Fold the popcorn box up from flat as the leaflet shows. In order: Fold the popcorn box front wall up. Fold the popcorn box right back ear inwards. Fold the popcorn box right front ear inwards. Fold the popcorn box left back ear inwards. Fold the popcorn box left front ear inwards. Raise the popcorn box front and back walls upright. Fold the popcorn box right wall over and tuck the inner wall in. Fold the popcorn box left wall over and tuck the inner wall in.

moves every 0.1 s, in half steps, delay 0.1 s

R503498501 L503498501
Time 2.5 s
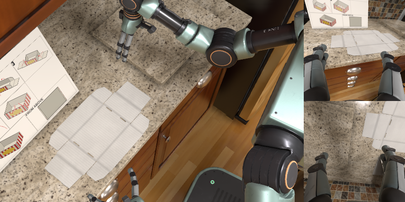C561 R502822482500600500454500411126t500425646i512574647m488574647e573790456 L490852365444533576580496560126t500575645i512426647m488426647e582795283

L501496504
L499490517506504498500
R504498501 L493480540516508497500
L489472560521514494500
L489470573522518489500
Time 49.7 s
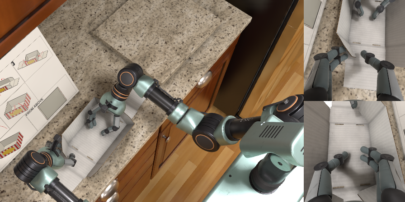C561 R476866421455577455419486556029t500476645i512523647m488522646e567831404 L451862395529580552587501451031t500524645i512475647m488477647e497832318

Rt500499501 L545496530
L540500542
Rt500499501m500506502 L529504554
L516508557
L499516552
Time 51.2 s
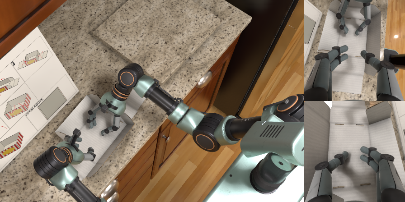C561 R476866421455577454419486556028t500477646i512523647m488522646e567830404 L468849388529580553587501451030t500524645i512477647m488477647e506838312

Rt500496501m500509503 L548538427
L531550462
L508554491
Rm500509502 L491550508
L483540514
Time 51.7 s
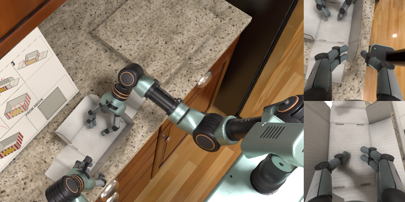C561 R476866421455577454419486556028t500477646i512523647m488522647e567830404 L474861379530580553587500450030t500524645i512477647m488477646e513842300

L463524525
Rt500496500 L445510537
L444502546
Rt500495501 L457500548
Rm500510503 L476500553
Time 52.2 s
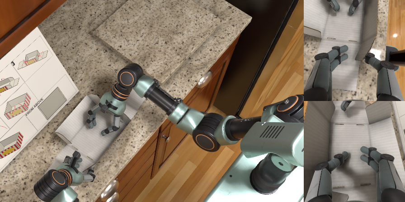C561 R476866421455577455419486556029t500476645i512523647m488522646e567830404 L462865389530580552587500450031t500525646i512477647m488477646e505838311

L494500556
L512498555
L526498554
Rm500511503 L540500545t500499500
L548500533
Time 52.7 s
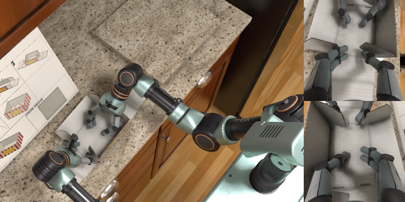C561 R476866421455577454419486556029t500476645i512523647m488522646e567830404 L466865403530580552587500450030t500524646i512477647m488477646e508835323

L551500515
L548500502
L530502496
Rm500512503 L506498498
L473476502t500501500
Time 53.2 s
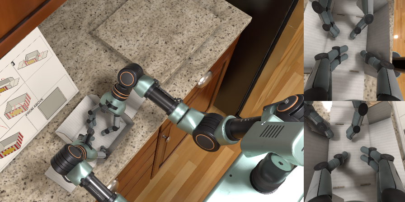C561 R476866421455577454419486556029t500476645i512523647m488523646e567830404 L475865404529580552587501450029t500523645i512477647m488477646e516838324

L451450504
L458428511
Rt500496502 L483424517
L496450514
L499482506
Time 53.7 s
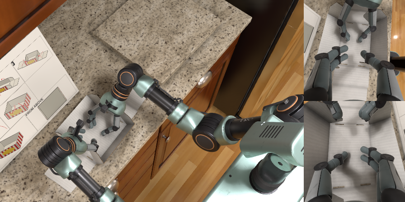C561 R476866421455577454419486556030t500476646i512523647m488525647e567830404 L467849407529580552587500450030t500524646i512477647m488477646e507832329

hold
hold
Rm500508502
Rm500507502
hold
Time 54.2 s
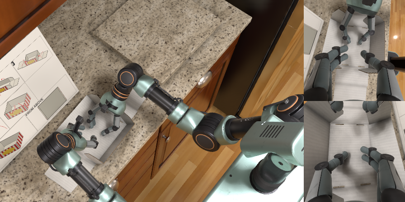C561 R476866421456577454419487556031t500476646i512523647m488526647e567830404 L467849407530580552587500450030t500524646i512477647m488477646e506832329

Rt500496501m500506502 L497500500
hold
Rm500505502
Rm500505502 L500500500
Rm500504502 Lt500504500i500496500m500496500
Lt500513500i500487500m500488500
Lt500520500i500480500m500480500
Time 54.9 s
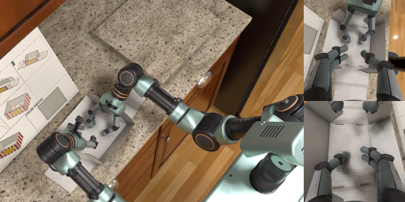C561 R476866422455577454419486556031t500475646i512523647m488525647e567830404 L467849407530580552587500450038t500528646i512473647m488473647e506832329

Rt500497500m500504501 Lt500525500i500474500m500474500
Rm500503501 Lt500527500i500472500m500472500
Lt500528500i500475500m500475500
Lt500528497i500472497m500472497
Rm500503501 Lt500527492i500472491m500472492
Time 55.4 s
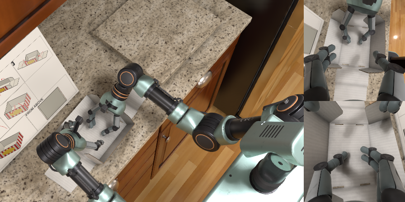C561 R476866422455577455419486557031t500475645i512523647m488524647e567830404 L467849407530580552587500450117t500569646i512434647m488434647e506832329

Rt500498501m500502501 Lt500526487i500471486m500471486
Lt500524483i500473483m500472483
Rt500499501 Lt500518486
Lt500511490m500489493
Rm500501501 Lt500504495i500496497
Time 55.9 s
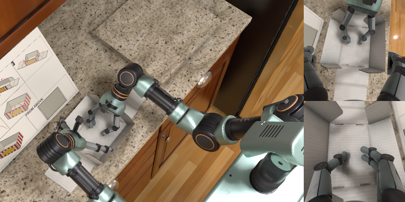C561 R476866422455577454419486556031t500475645i512523647m488525647e567830404 L467849407530580552587500450126t500600628i512401631m488399630e506832329

hold
Rm500500501 L495502509497502497500
L488504523495506494500t500501499
Rt500499501m500499501 L483506530494508492500
L483510530491506492500
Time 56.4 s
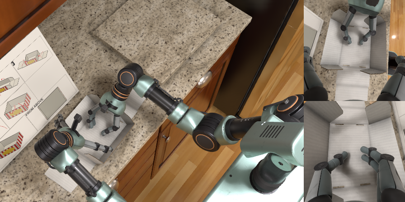C561 R476866422455577454419486556031t500475646i512523647m488525647e567830404 L465850411535580549585495447126t500601626i512400630m488397629e502827333

Rm500499500 L488514523491504492500
Rm500499500 L491516515494504492500
L495522507496504493500
Rm500498500 L497528503495502491500
Rt500499500 L500530500494500492500
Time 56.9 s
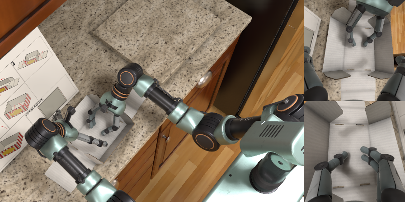C561 R476866422456577454419486556031t500475646i512523647m488525647e567830404 L463856414543580542582485445126t500601626i512400630m488397629e496821337

Rt500499500m500497500 L502528499495498494500
Rt500501500 L506518495
Rt500501500 L514502491499500498500
Rm500497500 L521490485501500502500
L523486481504500505500
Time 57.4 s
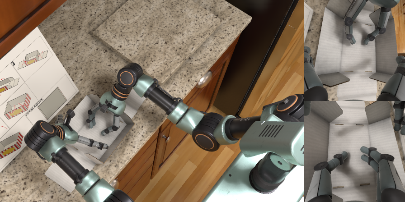C561 R476866422455577454419486556031t500475646i512523647m488524647e567830404 L465859412545580541582482446126t500601626i512400630m488397629e498823336

Rm500496499 L527492476509500511500
L534500472513500515500
L531512475518500522500m500503502
Rt500502500m500495499 L517524483520500528500
L508524491516500523500m500506505
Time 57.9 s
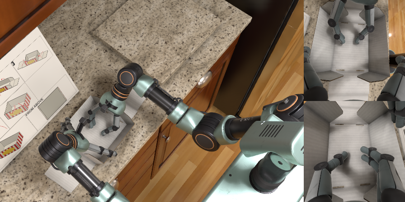C561 R476866421455577454418486556031t500475645i512523647m488525647e567830404 L471859407530580553583506444126t500601626i512399630m488395626e513835327

Lm500505504
Rm500494499 Lm500505503
Rm500493499
L502506499497498497500m500505503
hold
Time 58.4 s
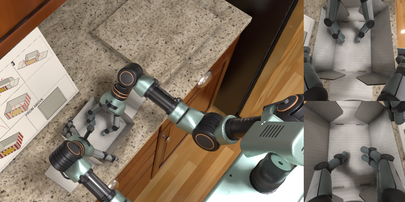C561 R476866421456577454418487556031t500475646i512523647m488525647e567830404 L471860407525579555582512445126t500601626i512399630m488399629e515837326

Rm500493499 L503508497m500502501
Rt500502500m500492499
Rt500506500i500495500m500491500 L502508499495500494500t500494506i500508505
Rt500505500m500492500 L497510503494500489500t500489510i500513508m500501500
Rt500505500i500495500m500494500 L494508505491500486500t500489510i500513508
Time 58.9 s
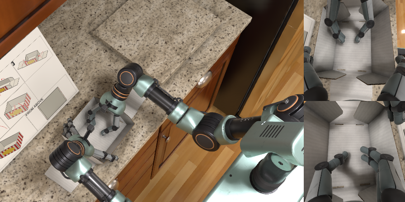C561 R475866422455577455419485556023t500480646i512519647m488522647e567830404 L471860408527580554583509445126t500595632i512407635m488400630e514836327

Rt500505500i500495500m500494500 L494504505493500488500t500494505i500511508
R507508496t500505500i500496500 L495506504494500489500t500497501i500501500m500503502
R507492496 L495506504494500492500
R506466498m500492499 L495504504495500494500i500501500m500502502
R503432500497500500500t500502499i500498499m500496498 L497500503496500495500i500502501
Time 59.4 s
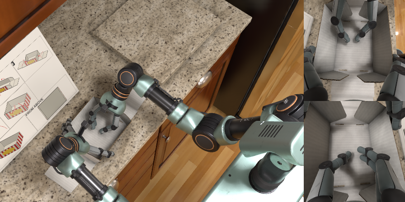C561 R476862422456577454419487557013t500485646i512515647m488517647e567830403 L469860409532580551583502444126t500592633i512408635m488401631e509833329

R503418500t500500499i500499500m500496499 L500498500t500499501i500503502m500504503
R504426499t500499500 L500496500497500497500
R511442504498504494500 L500494500
R522462518490518485500 Lt500498502
R542478535481534474500 L502496499t500496503i500502501m500503502
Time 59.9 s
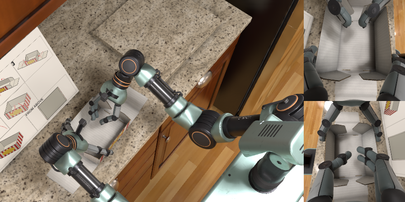C561 R478847423457578454422493562012t500484645i512514647m488514646e564828406 L468859409533580550583500444126t500591634i512410636m488405633e508832330

R563484552473550460500 L503494500t500495503i500503501m500503502
R575486560465560454500 Lt500495503i500504502m500505502
R581490561461564452500 L503496500t500495503i500504502m500505502
R577498550463560458500 Lt500495503i500503502m500504502
R573504536464556462500 L503496497t500493504i500505503m500504503
